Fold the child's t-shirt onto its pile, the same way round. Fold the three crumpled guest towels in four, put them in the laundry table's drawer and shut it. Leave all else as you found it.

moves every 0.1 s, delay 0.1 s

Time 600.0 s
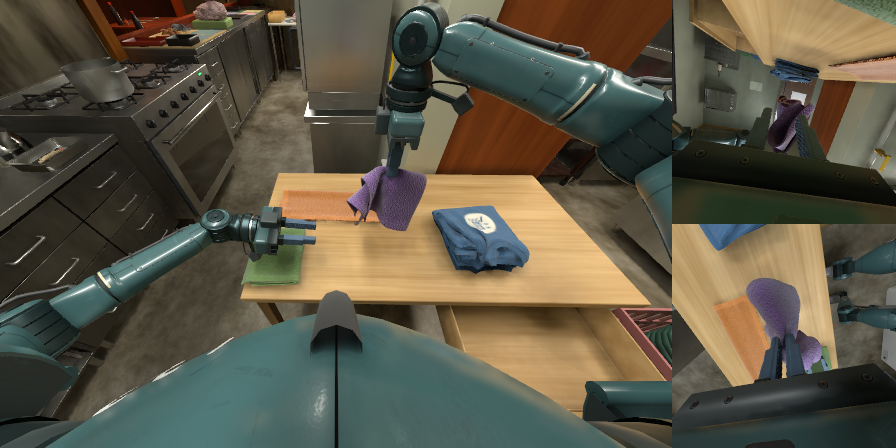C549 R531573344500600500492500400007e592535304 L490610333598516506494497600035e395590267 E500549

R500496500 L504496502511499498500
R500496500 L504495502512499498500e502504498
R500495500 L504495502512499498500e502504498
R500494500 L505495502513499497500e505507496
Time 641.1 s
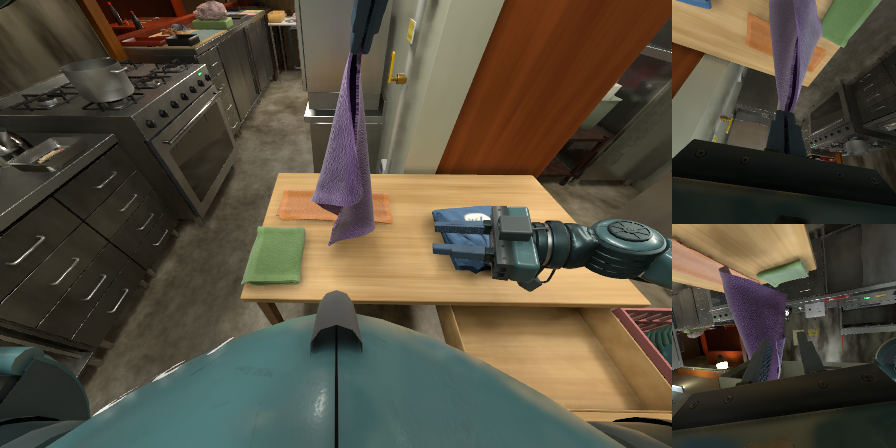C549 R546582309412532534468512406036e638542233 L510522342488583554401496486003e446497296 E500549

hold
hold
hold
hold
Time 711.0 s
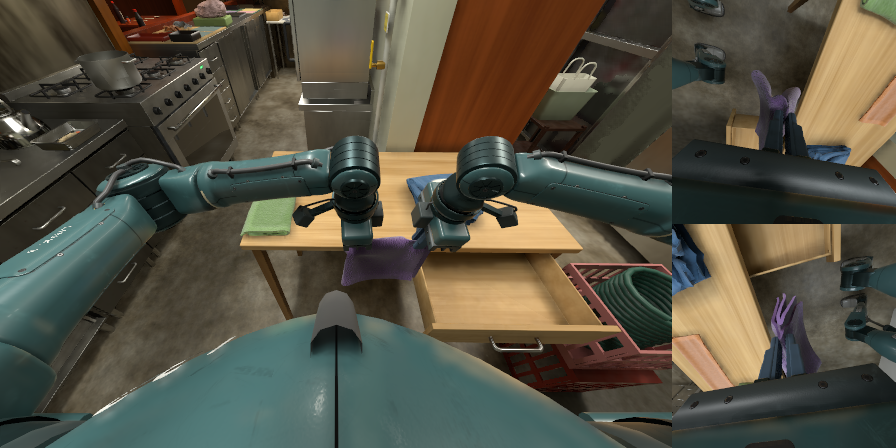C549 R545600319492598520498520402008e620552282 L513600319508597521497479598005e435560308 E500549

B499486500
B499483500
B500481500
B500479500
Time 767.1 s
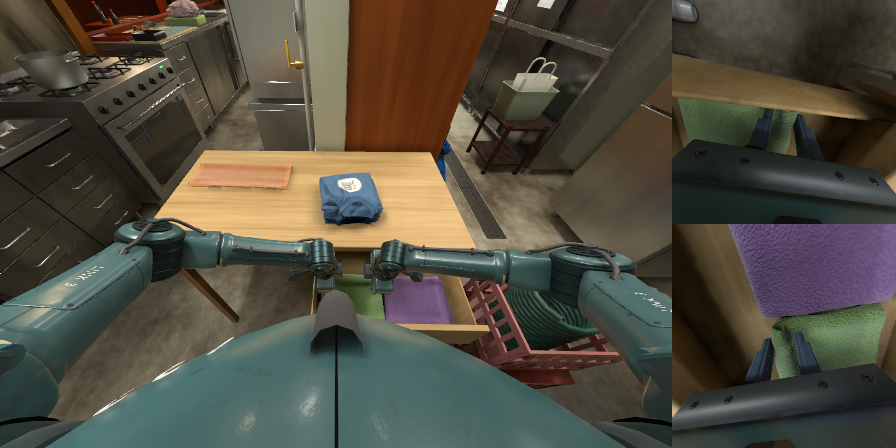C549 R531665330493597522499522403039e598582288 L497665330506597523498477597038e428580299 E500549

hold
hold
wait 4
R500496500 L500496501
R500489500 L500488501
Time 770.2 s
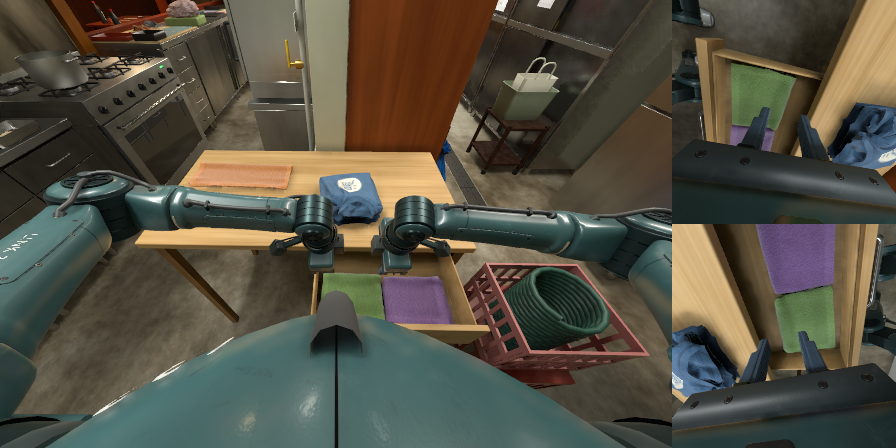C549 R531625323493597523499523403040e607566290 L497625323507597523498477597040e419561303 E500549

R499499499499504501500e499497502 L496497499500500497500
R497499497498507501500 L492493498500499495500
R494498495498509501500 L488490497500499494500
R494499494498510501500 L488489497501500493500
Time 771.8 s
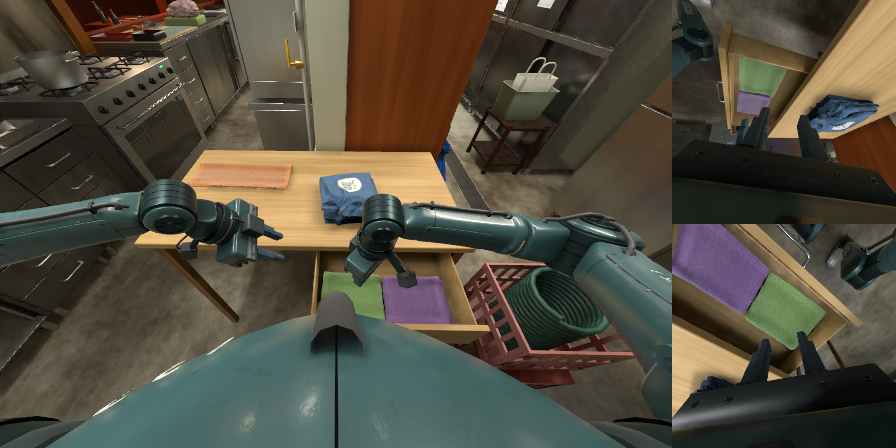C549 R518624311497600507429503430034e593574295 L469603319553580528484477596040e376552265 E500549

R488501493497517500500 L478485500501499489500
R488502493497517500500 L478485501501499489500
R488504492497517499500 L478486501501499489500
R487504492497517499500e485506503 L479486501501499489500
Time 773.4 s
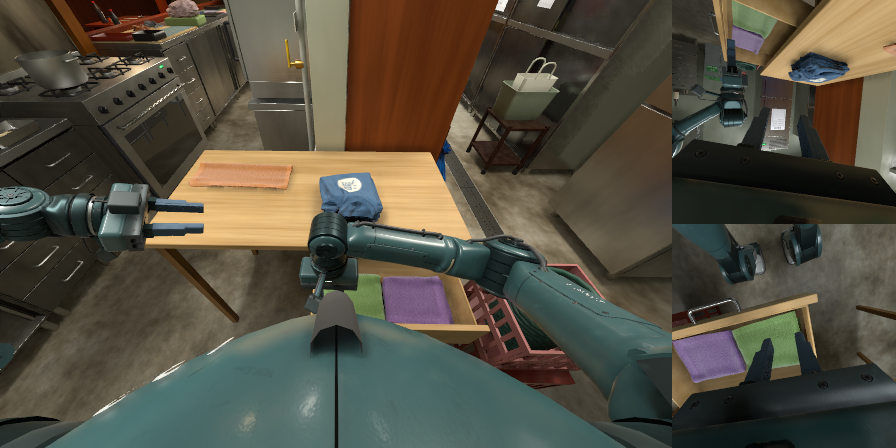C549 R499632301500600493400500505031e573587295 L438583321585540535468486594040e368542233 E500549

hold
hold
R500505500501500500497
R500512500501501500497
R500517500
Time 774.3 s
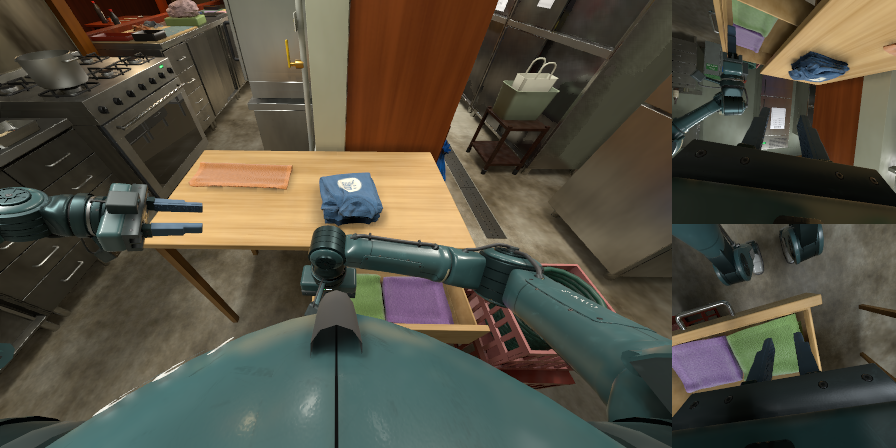C549 R499642301500600494400500505028e573591292 L438583321585540535468486594040e368542233 E500549

R499525500501501500500e498505496
R499526500
R499525500501501500500
R500524499
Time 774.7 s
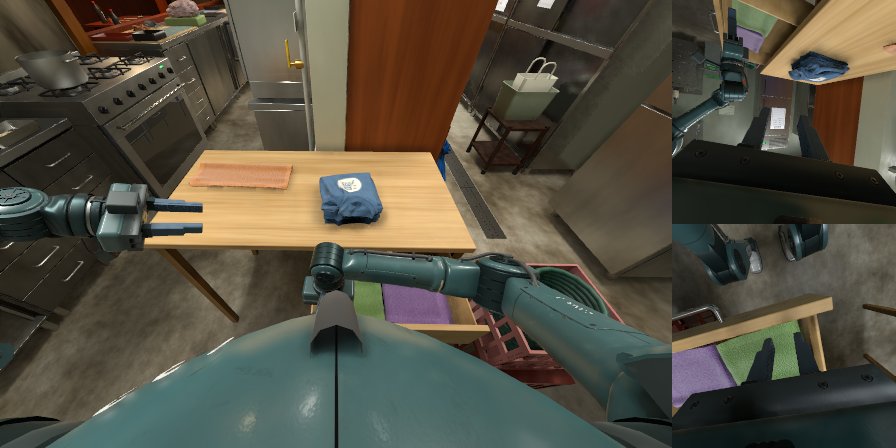C549 R499654301500600494400500506028e572594289 L438583321585540535468486594040e368542233 E500549

R500523499
R499521500
R499519500500501500500
R500517500
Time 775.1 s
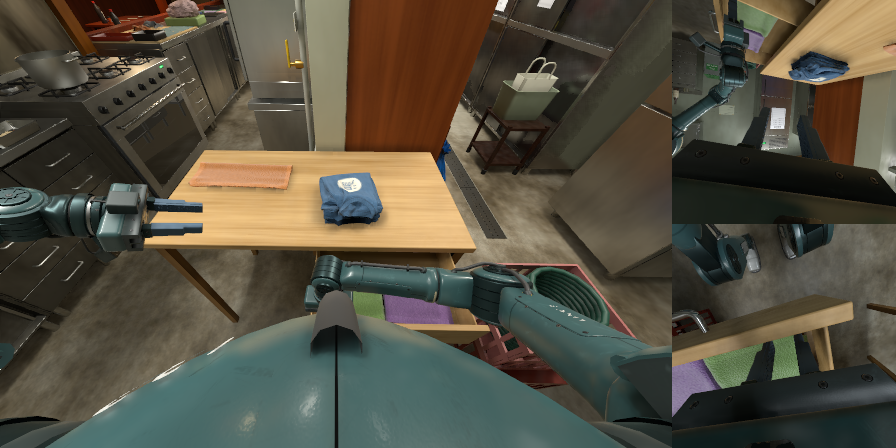C549 R498664301500600495400500507028e571597287 L438583321585540535468486594040e368542233 E500549

R500514500
R500508500501500500500
hold
hold
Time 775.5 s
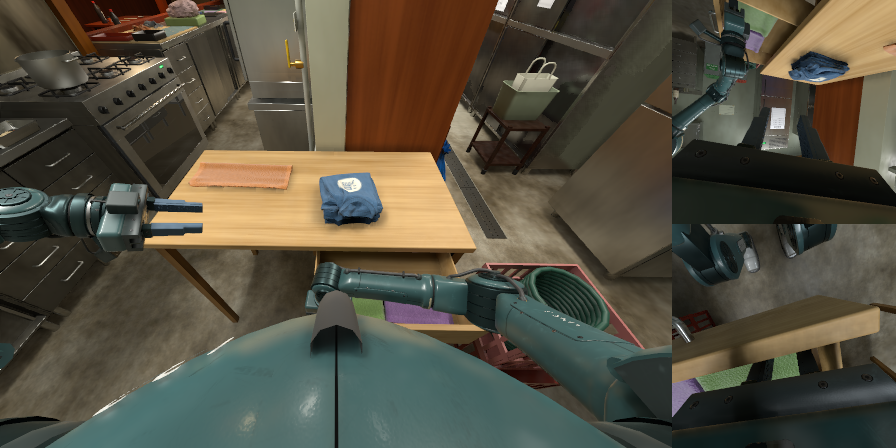C549 R499669301500600495400501508028e570599286 L438583321585540535468486594040e368542233 E500549

hold
R500501500
R500502500
R500502499
R500502499
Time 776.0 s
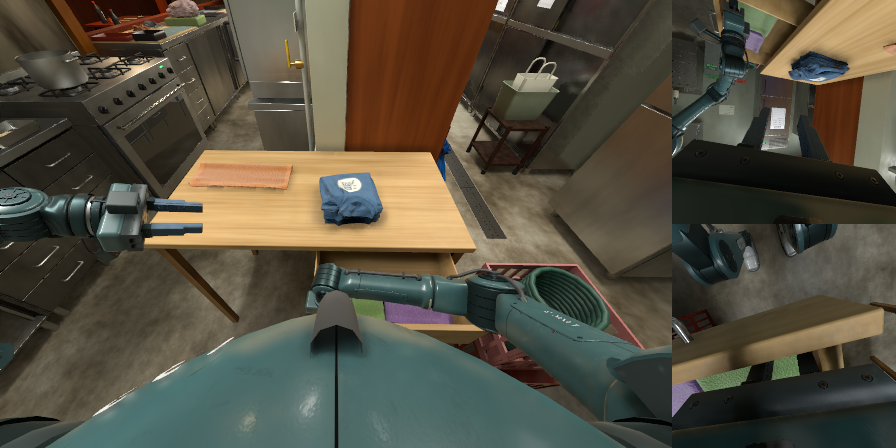C549 R499669301500600495400501508028e570599285 L438583321585540535468486594040e368542233 E500549

R500503500
R499503500
R499503500
R500503500
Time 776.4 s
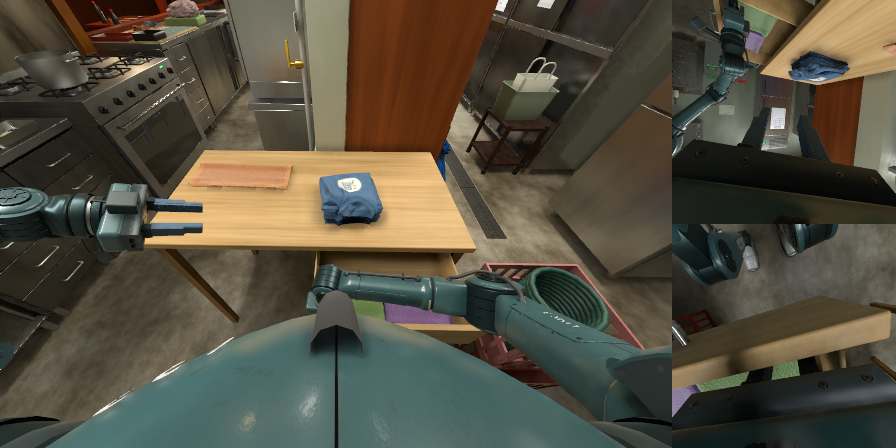C549 R498670301500600495400500508028e569599285 L438583321585540535468486594040e368542233 E500549

hold
R500502500
R500502500
hold
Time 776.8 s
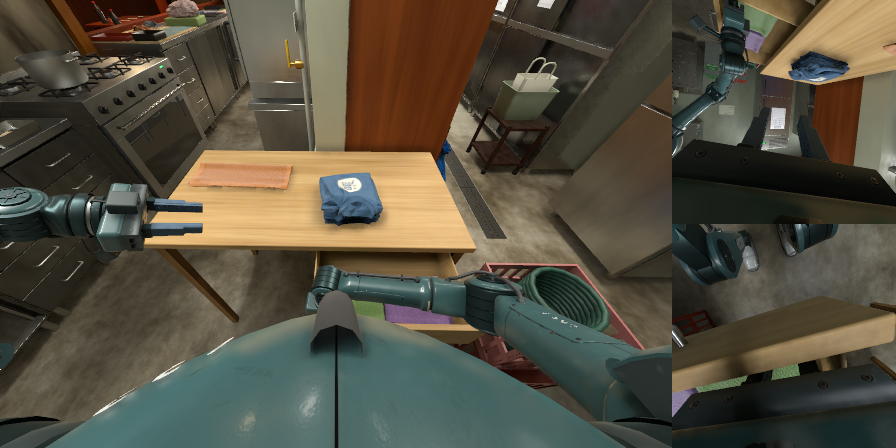C549 R498671301500600495400501508028e569599285 L438583321585540535468486594040e368542233 E500549

R500502500
R500502500500500500497
hold
R500502499
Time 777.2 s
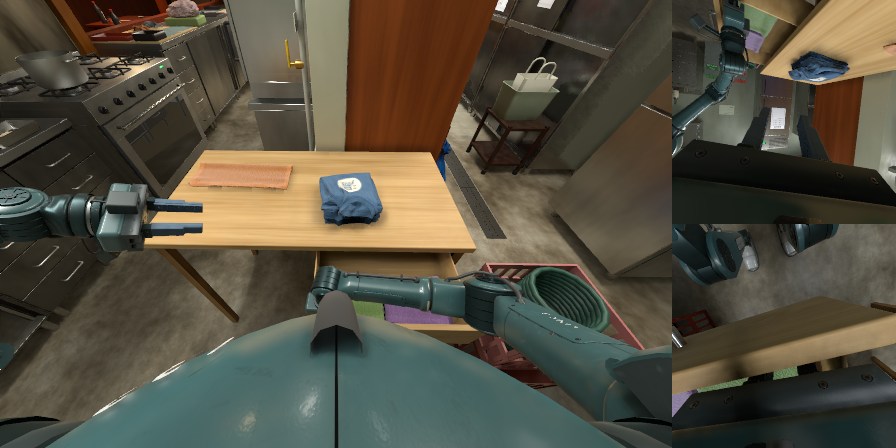C549 R498671301500600496400501508025e569599285 L438583321585540535468486594040e368542233 E500549

hold
R500502500500500500497
hold
R501502500
hold
R500502500499500500497
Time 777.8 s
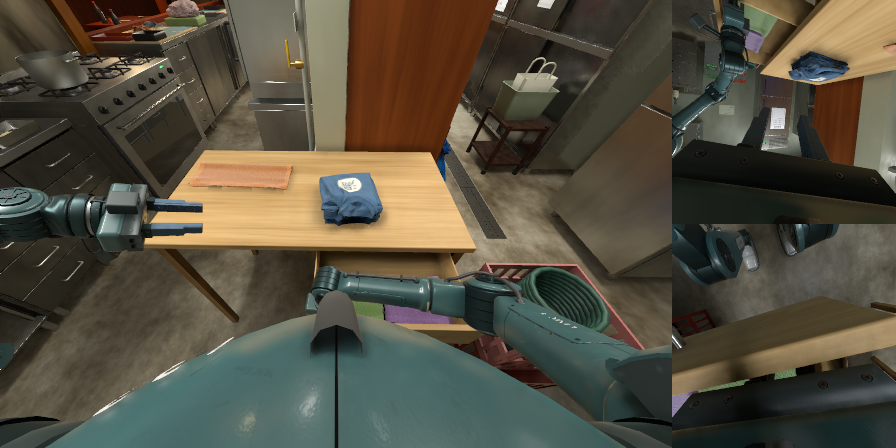C549 R498671301500600496400501508022e569599285 L438583321585540535468486594040e368542233 E500549

hold
R501502500500500500497
hold
R501503499500500500497
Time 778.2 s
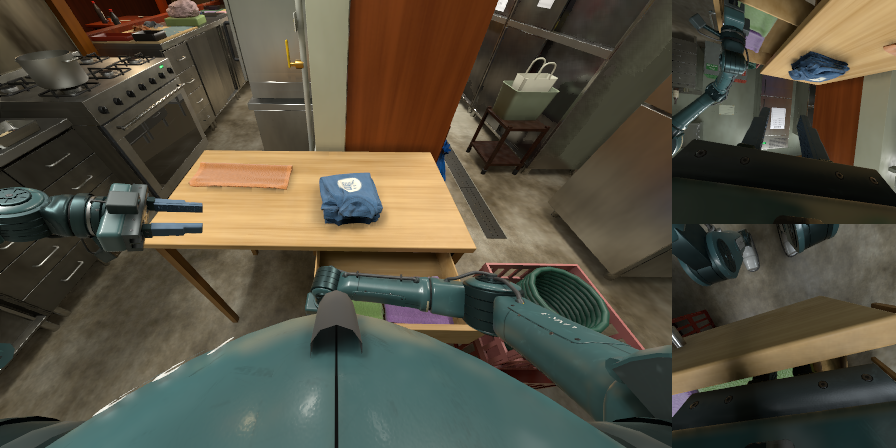C549 R498671301500600495400501508017e569599285 L438583321585540535468486594040e368542233 E500549

hold
R500502500500500500497
hold
R501502500500500500497
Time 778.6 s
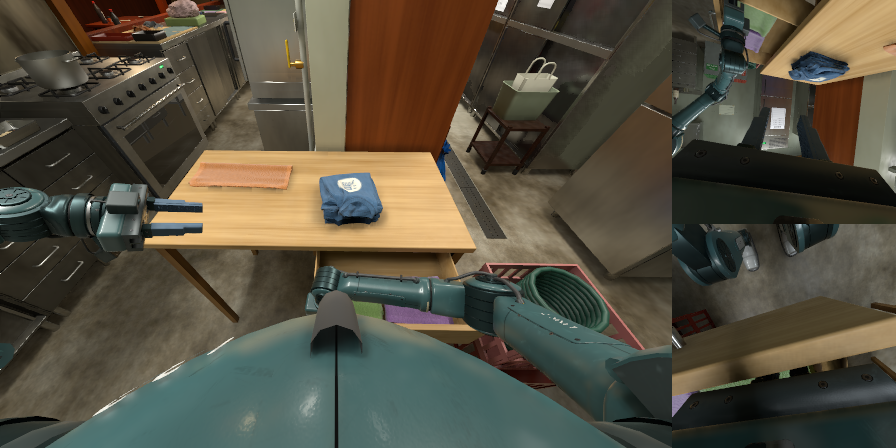C549 R498671301500600496400501508012e569599285 L438583321585540535468486594040e368542233 E500549

hold
R501502500499500500497
hold
hold
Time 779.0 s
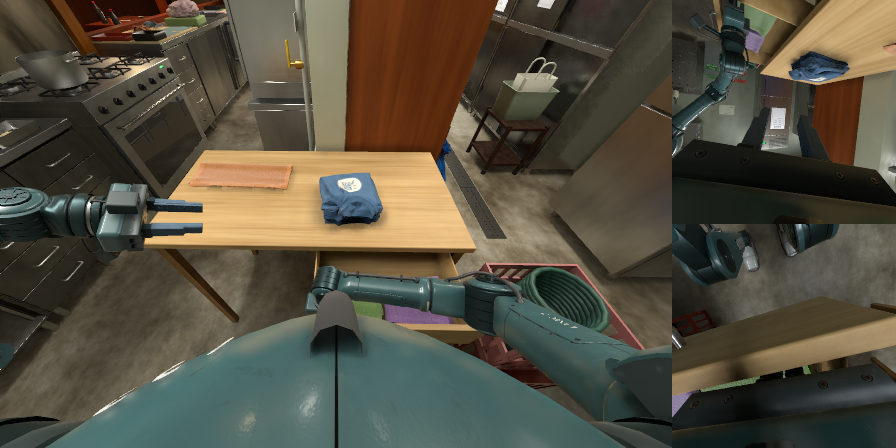C549 R498671301500600495400501508005e569599285 L438583321585540535468486594040e368542233 E500549

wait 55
R501502500500500500497
R501501500
hold
R500501500
hold
R500500500
R501495500
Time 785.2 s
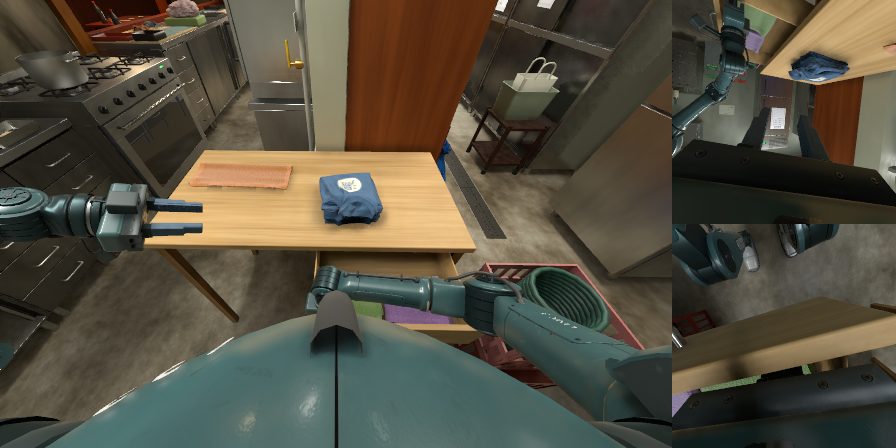C549 R498671301500600495400501508004e569599285 L438583321585540535468486594040e368542233 E500549

R501489501
R501485502
R501482502
R501479503500501500500
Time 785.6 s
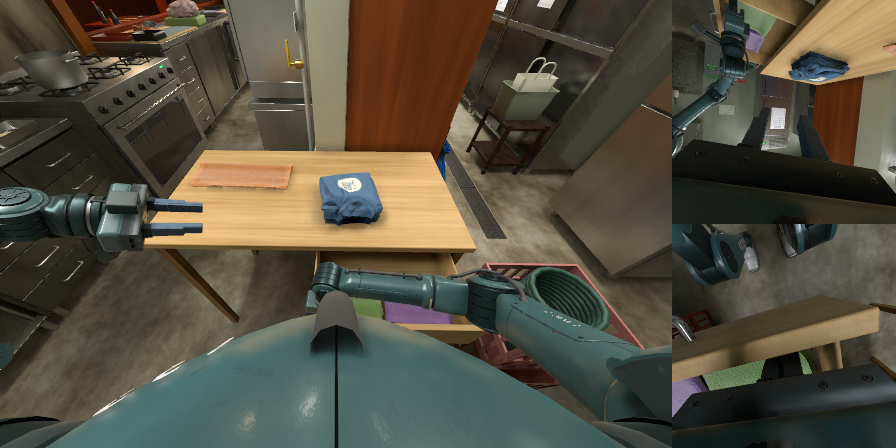C549 R499666301500600495400501508004e571598286 L438583321585540535468486594040e368542233 E500549

R502478504
R502477504501500500500
R502477505
R503478505502500500500
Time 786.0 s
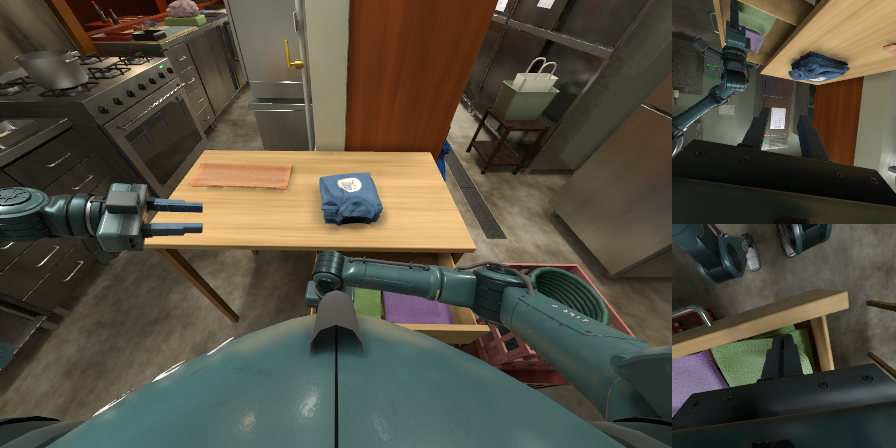C549 R500656303500600496400500508004e573595289 L438583321585540535468486594040e368542233 E500549

R503479507502500500500
R503480507502500500500e504490508
R503482507
R503485506501500500500
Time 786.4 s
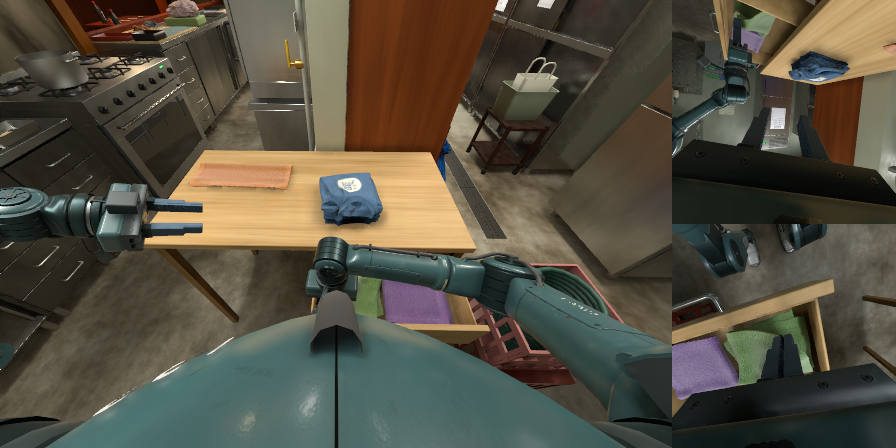C549 R501647305500600499400500508004e575591292 L438583321585540535468486594040e368542233 E500549

R503488505501500500500
R502493503
hold
hold
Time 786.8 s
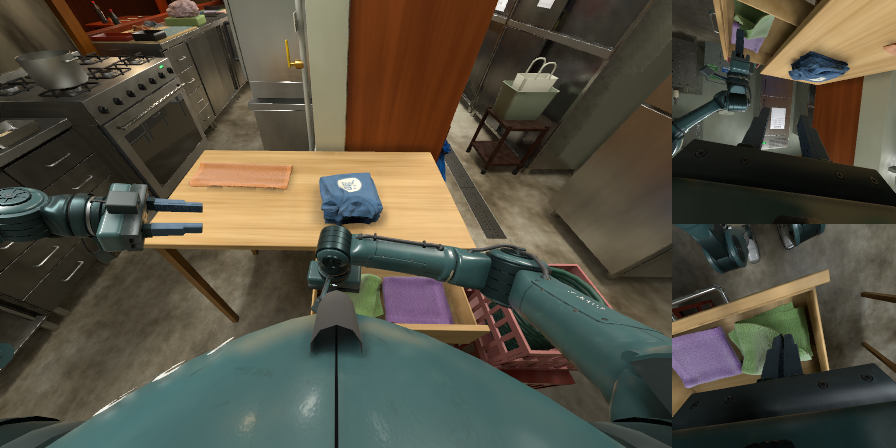C549 R502642307500600500400500508004e576590292 L438583321585540535468486594040e368542233 E500549

hold
R501494502502500500500
R502487504503499500500
R503483505503499499500
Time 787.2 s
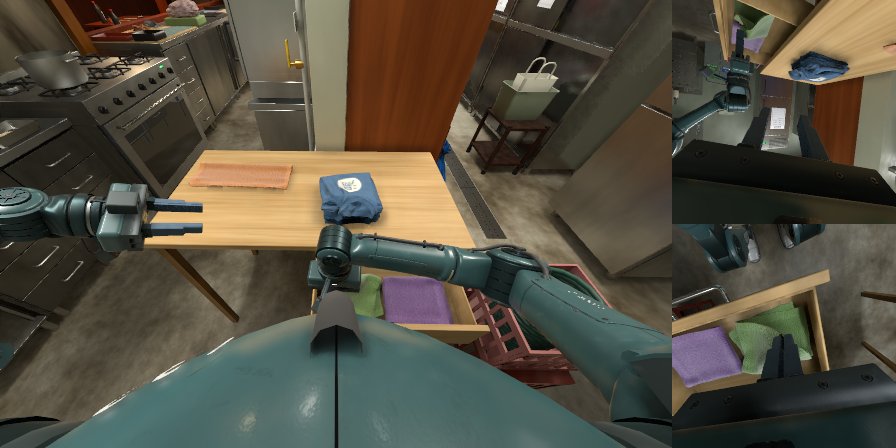C549 R502640308500600502400499508004e576589293 L438583321585540535468486594040e368542233 E500549

R504481504502499499500
R504479505503498500500
R504477505504498500500
R503476505504498500500
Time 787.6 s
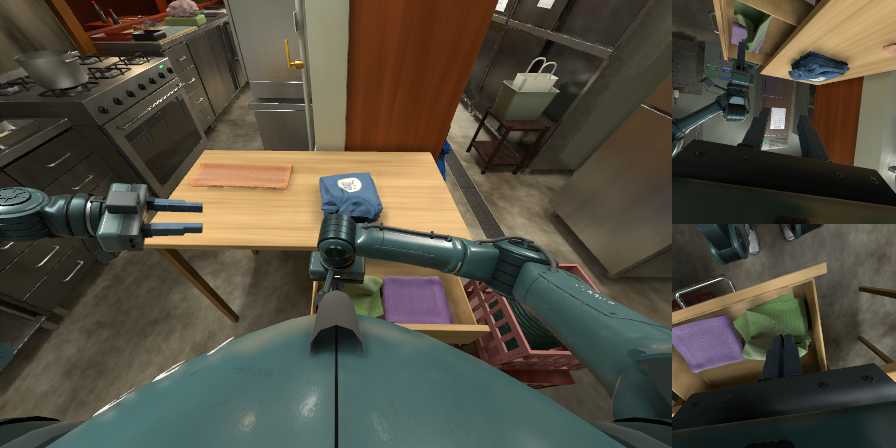C549 R504631310500600506400499506004e578585295 L438583321585540535468486594040e368542233 E500549

R503476506503498500500
R504474506504498499500e503482510
R504472505504498499500e505473514
R503471505504498500500e505471514
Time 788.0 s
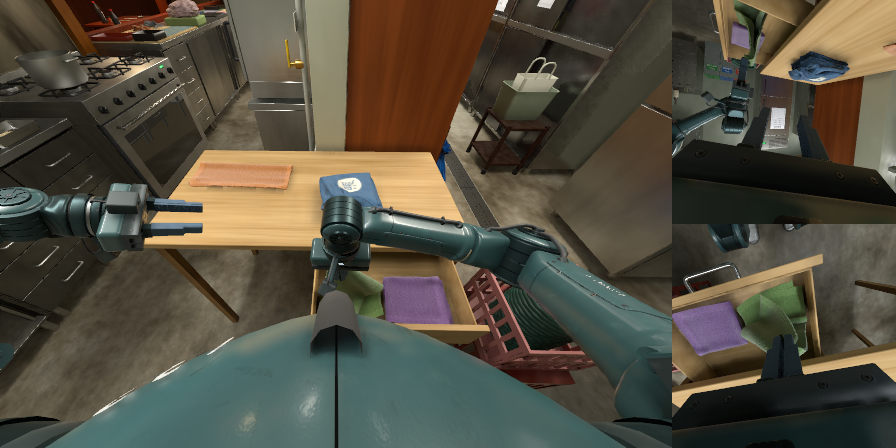C549 R505620312500599512400500503004e579577300 L438583321585540535468486594040e368542233 E500549

R502470505505498500500e504470513
R502469505505498499500e502469512
R502469505504498499500e502466511
R501468504505499500500e502467509
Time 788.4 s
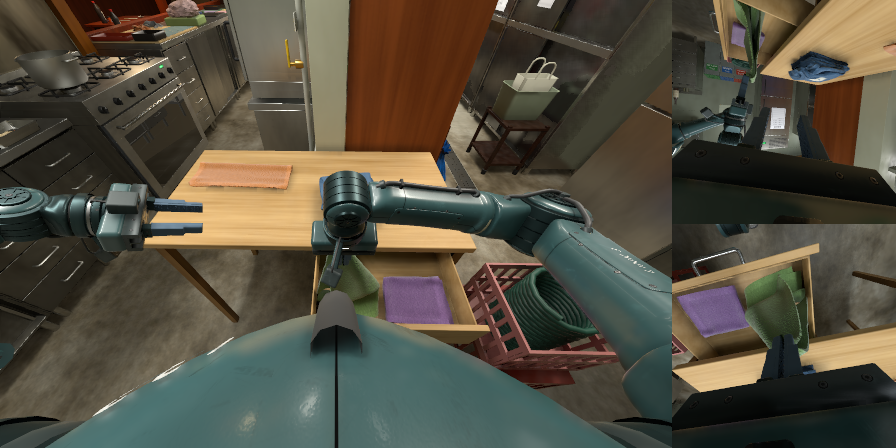C549 R506606314500598520400500500004e580563305 L438583321585540535468486594040e368542233 E500549

R500467504505500500500e501464508
R500466503505499500500e500464506
R500465503505499500500e499463504
R500465503505500500500e500462503 Le500502499
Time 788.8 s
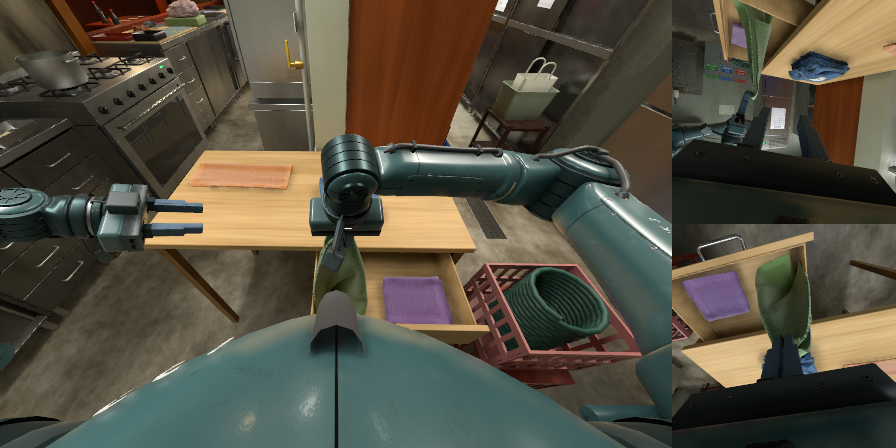C549 R506592316500596527400500499004e581548308 L438584321585540535468486594040e368542233 E500549

R500465503505500500500e499460500
R500465503505500500500e500468499
R500464502505500500500e499468497
R500465502505500500500e500466495 L500500500
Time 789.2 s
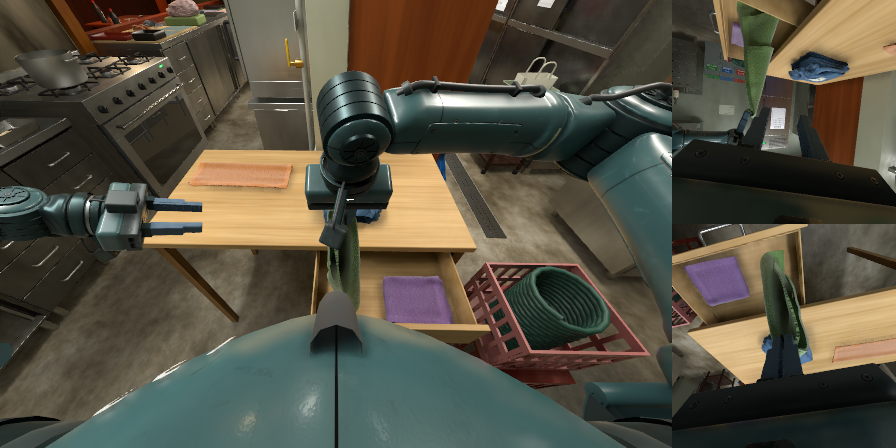C549 R506576317500594534400500499004e581532307 L438584321585540535468486594040e368542233 E500549

R500466503505500500500e499471494
R500466504505500500500e499473493
R500467504505500500500e500468490
R499467505505500500500e499470490
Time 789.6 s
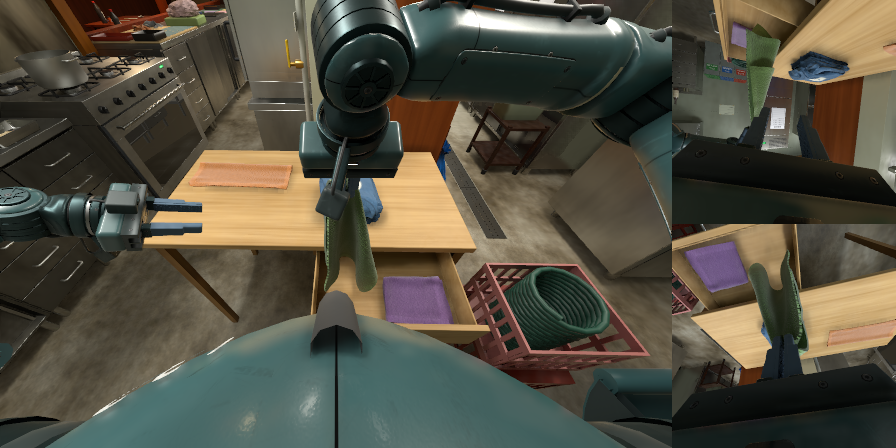C549 R506560318500591542400500499004e581518304 L438583321585540535468486594040e368542233 E500549

R498468506504500500500
R497470506504500500500e497481493
R497471506504500500500e497475489
R496471507504500500500e496477489
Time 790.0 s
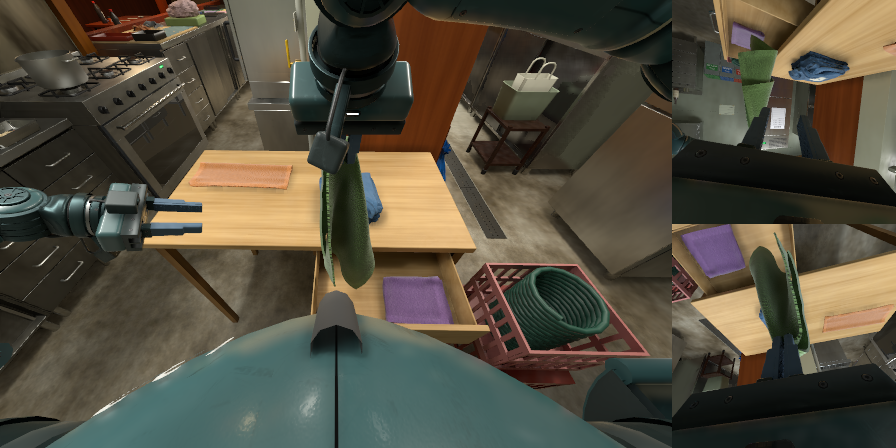C549 R505546320500588547400500499004e580508300 L438583321585540535468486594040e368542233 E500549

R495471507504499500500e495484492
R495473507504499500500e493488495
R495475507504500500500e493489495
R495477508503500500500
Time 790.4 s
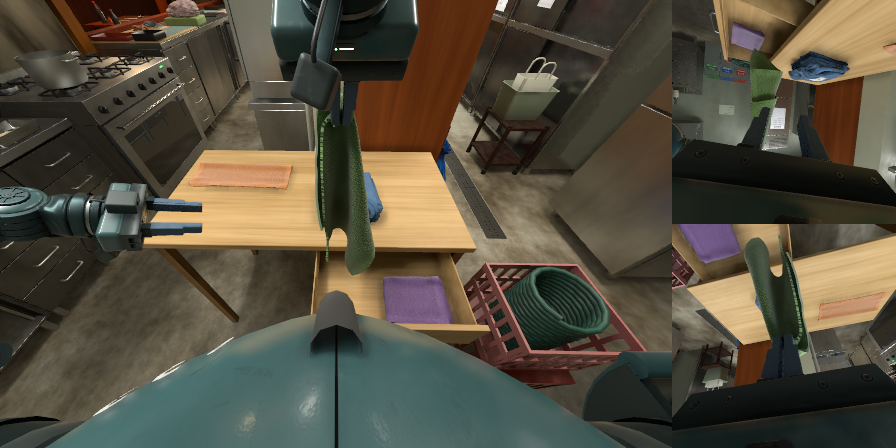C549 R503534323499585552400500499004e577501297 L438583321585540535468486594040e368542233 E500549

R495478507503500500500
R495479507503500500500e494485492
R495481507503500500500e495482488
R496483506503500500500e495486491
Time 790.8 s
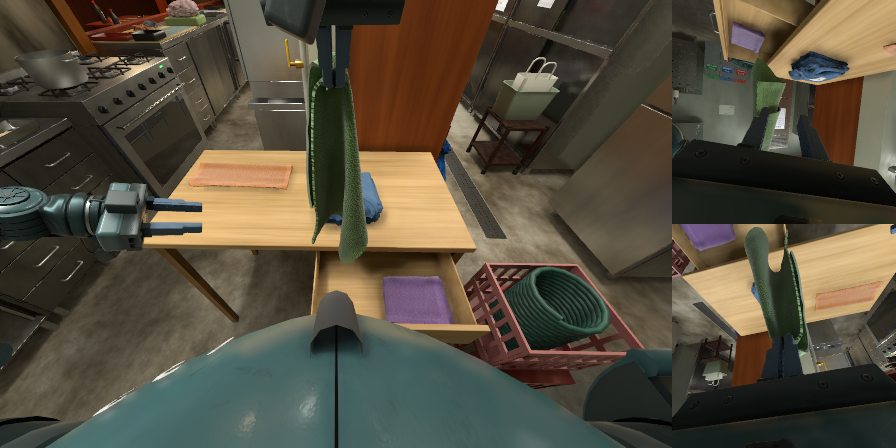C549 R501524327500583556400500499004e574496293 L438583321585540535468486594040e368542233 E500549

R496485505
R498491503501500500500
R500497501501500500500
hold
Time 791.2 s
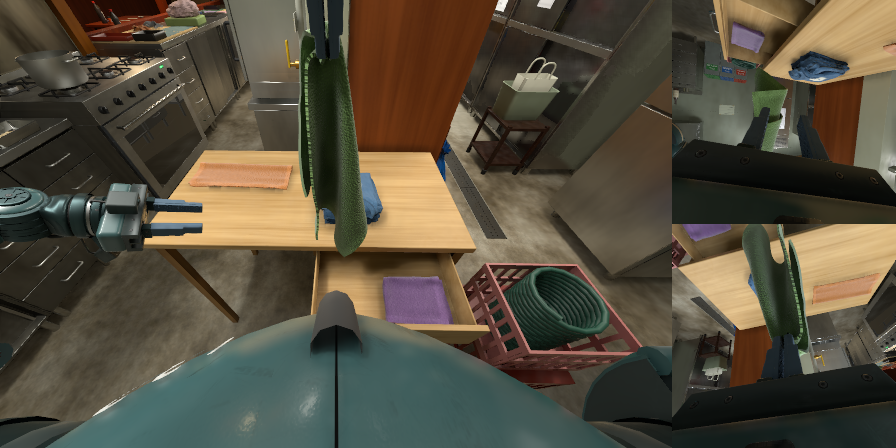C549 R500519328500582557400500499004e573494292 L438583321585540535468486594040e368542233 E500549

R500500500
hold
hold
hold
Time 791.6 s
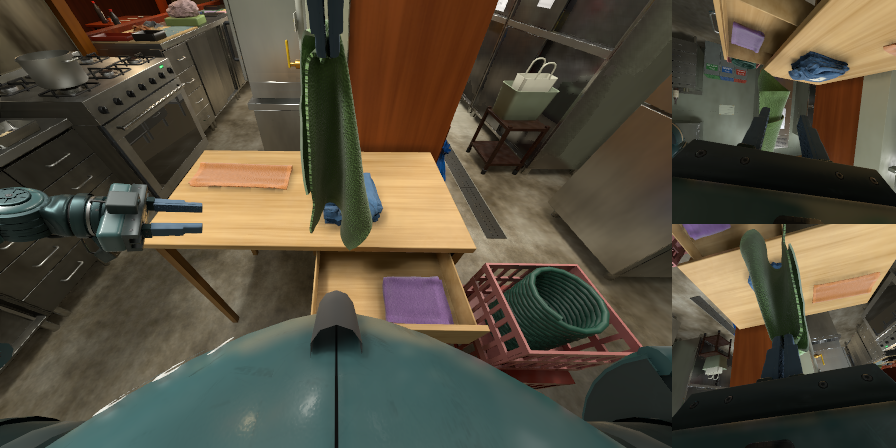C549 R500519328500582558400500499004e573494292 L438583321585540535468486594040e368542233 E500549

hold
hold
hold
hold
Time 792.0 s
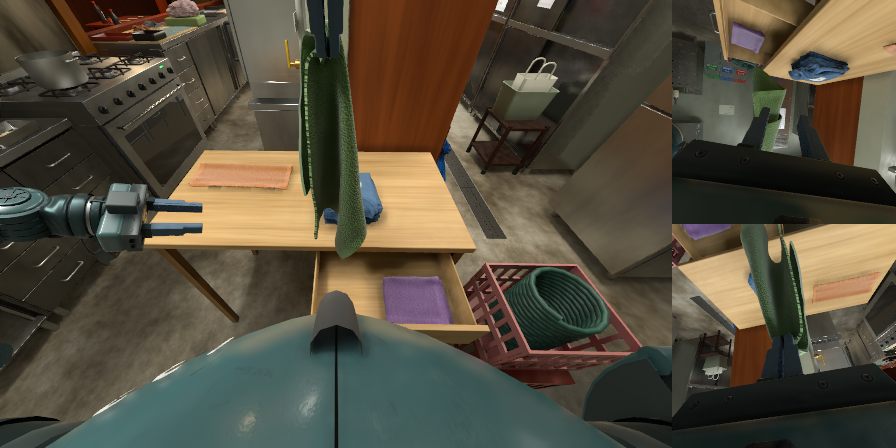C549 R500519328500582558400500499004e573494292 L438583321585540535468486594040e368542233 E500549

hold
hold
hold
hold
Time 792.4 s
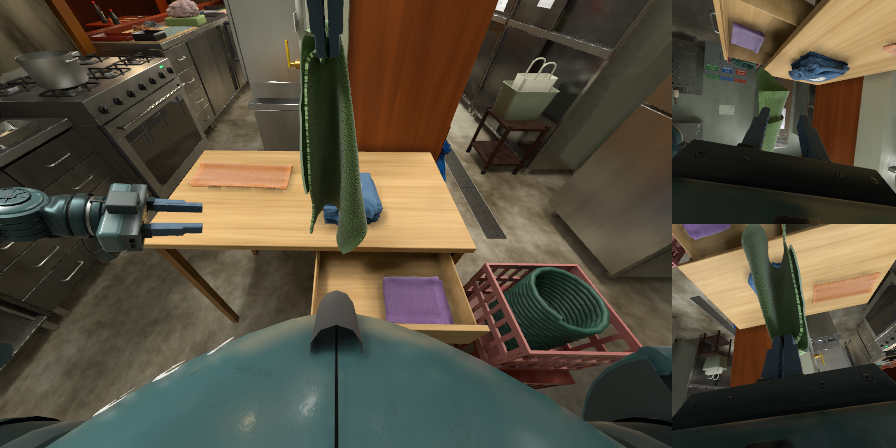C549 R500519328500582558400500499004e573494292 L438583321585540535468486594040e368542233 E500549

hold
hold
hold
hold
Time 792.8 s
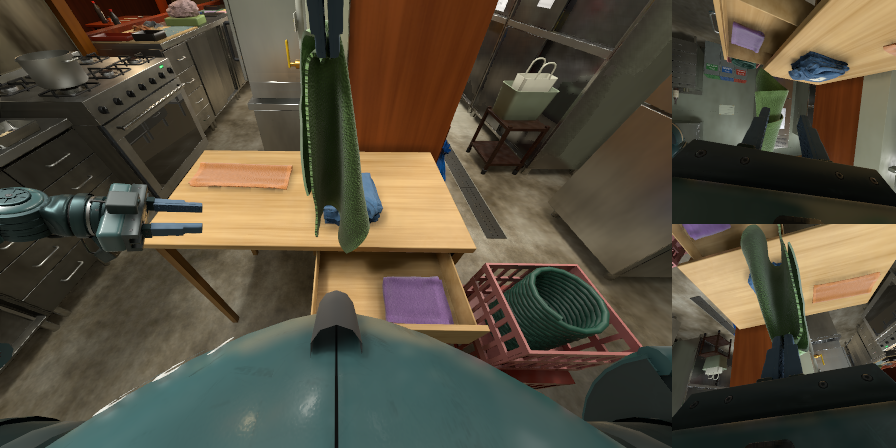C549 R500519328500582558400500499004e573494292 L438583321585540535468486594040e368542233 E500549

hold
hold
hold
hold
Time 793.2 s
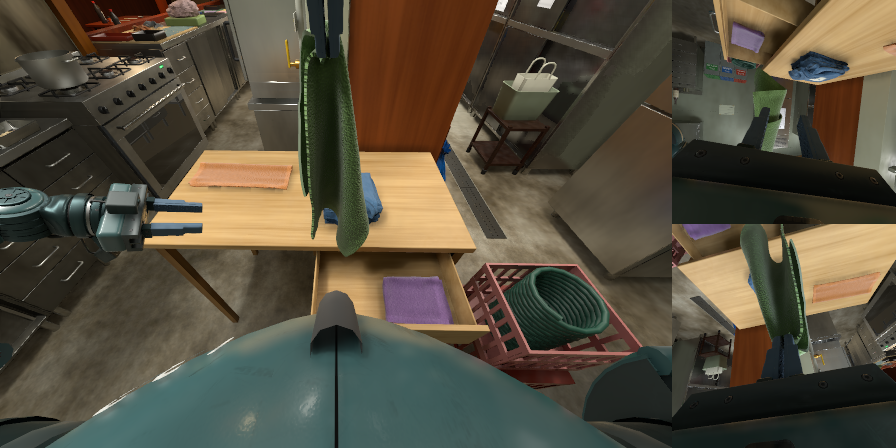C549 R500519328500582558400500499004e573494292 L438583321585540535468486594040e368542233 E500549

hold
hold
hold
hold
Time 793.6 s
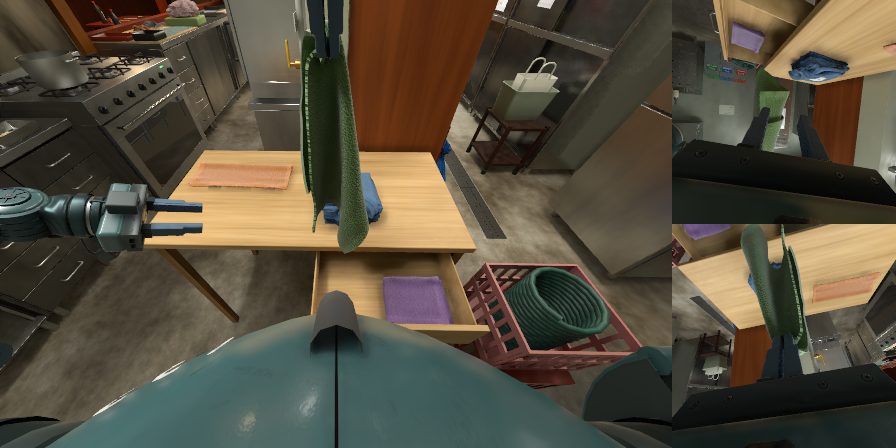C549 R500519328500582558400500499004e573494292 L438583321585540535468486594040e368542233 E500549

hold
hold
hold
hold
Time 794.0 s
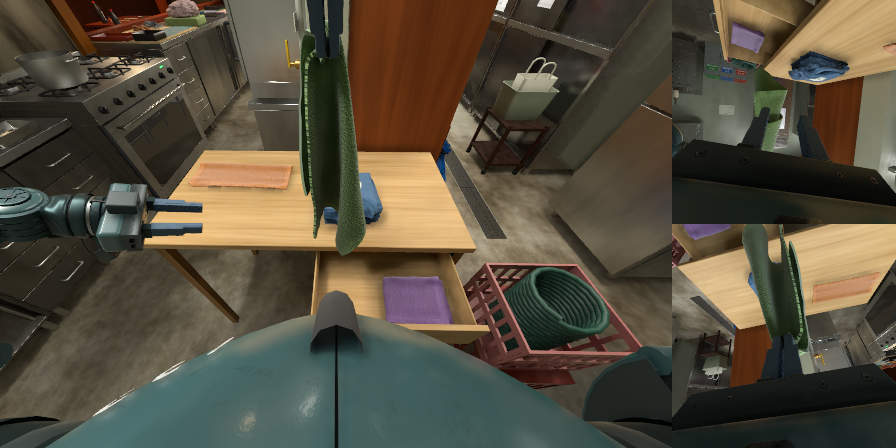C549 R500519328500582558400500499004e573494292 L438583321585540535468486594040e368542233 E500549

hold
hold
hold
hold
